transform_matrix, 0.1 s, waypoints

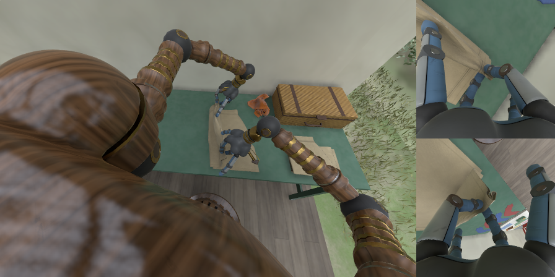R 374 164 978, -29 44 -85, -44 73 52, 1, tips 0 -22 176, 116 0 177, 0 -1 176, -116 0 177. L 702 417 915, -29 44 -85, -44 73 53, 3, tips 0 7 178, 126 0 173, 0 -15 178, -127 0 172. Base. Head 37 60. Camera 91 42 1642, 39 30 -87, 60 -80 0
right matrix: -0.847 -0.445 -0.290 0.374 -0.531 0.727 0.436 0.164 0.016 0.524 -0.852 0.978; gripper: 0.001; thumb: 0.000 -0.022 0.176; index: 0.116 0.000 0.177; middle: 0.000 -0.001 0.176; ring: -0.116 0.000 0.177
left matrix: -0.849 -0.441 -0.292 0.702 -0.528 0.728 0.437 0.417 0.019 0.525 -0.851 0.915; gripper: 0.003; thumb: 0.000 0.007 0.178; index: 0.126 0.000 0.173; middle: 0.000 -0.015 0.178; ring: -0.127 0.000 0.172
base: 0.000 0.000 0.000
head: 0.648 1.049

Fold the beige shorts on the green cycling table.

right matrix: -0.847 -0.447 -0.287 0.386 -0.531 0.731 0.429 0.148 0.018 0.516 -0.856 0.958; gripper: 0.000; thumb: 0.000 -0.004 0.165; middle: 0.000 -0.028 0.154; ring: -0.115 0.000 0.177
left matrix: -0.850 -0.441 -0.289 0.708 -0.527 0.729 0.437 0.409 0.018 0.524 -0.852 0.905; gripper: 0.000; thumb: 0.000 -0.015 0.162; index: 0.129 0.000 0.171; middle: 0.000 0.018 0.156; ring: -0.129 0.000 0.171
base: 0.000 -0.001 0.000
